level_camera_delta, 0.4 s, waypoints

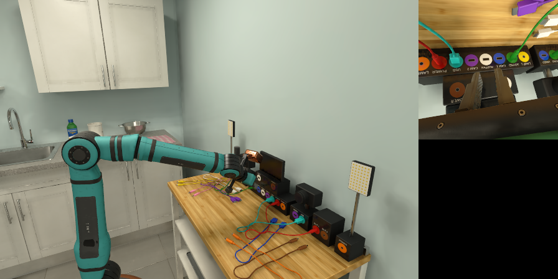R 193 515 1000, 53 67 52, -71 1 71, 22. Camera 1482, -1 27 96, 100 3 0

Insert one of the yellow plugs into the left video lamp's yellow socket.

R383499571500407501500
